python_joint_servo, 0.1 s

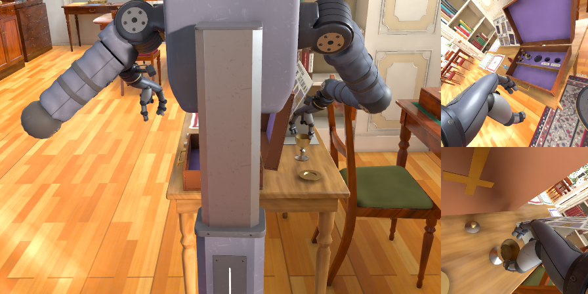R joints 35 33 -40 67 68 -50 -37, 604 -239 104, 0 0 -100, 72 70 0, 61, tips 15 11 125, 23 87 125, 6 87 125, -10 40 65, -21 39 59. L joints -27 46 16 144 53 -73 -1, 331 268 271, 0 0 -100, -86 51 0, 52, tips 15 -13 125, 23 -81 126, 6 -80 125, -10 -40 66, -22 -39 59. Torso joints 835. Base. Camera -1051 -47 742, 92 7 -39, 7 -100 -2
right.servo_j([0.605, 0.581, -0.703, 1.162, 1.185, -0.877, -0.649])
right.gripper.move(0.061)
right.move_thumb(0.015, 0.011, 0.125)
right.move_index(0.023, 0.087, 0.125)
right.move_middle(0.006, 0.087, 0.125)
right.move_ring(-0.010, 0.040, 0.065)
right.move_little(-0.021, 0.039, 0.059)
left.servo_j([-0.473, 0.811, 0.283, 2.505, 0.928, -1.275, -0.013])
left.gripper.move(0.052)
left.move_thumb(0.015, -0.013, 0.125)
left.move_index(0.023, -0.081, 0.126)
left.move_middle(0.006, -0.080, 0.125)
left.move_ring(-0.010, -0.040, 0.066)
left.move_little(-0.022, -0.039, 0.059)
torso.move(0.835)
base.move(0.000, 0.000, 0.000)

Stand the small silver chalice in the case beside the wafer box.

right.servo_j([0.601, 0.567, -0.702, 1.127, 1.193, -0.859, -0.681])
right.gripper.move(0.071)
right.move_thumb(0.015, 0.004, 0.125)
right.move_index(0.024, 0.090, 0.125)
right.move_middle(0.006, 0.090, 0.125)
right.move_ring(-0.010, 0.040, 0.066)
right.move_little(-0.021, 0.039, 0.060)
left.move_thumb(0.015, -0.014, 0.125)
left.move_middle(0.006, -0.081, 0.125)
left.move_little(-0.021, -0.039, 0.059)
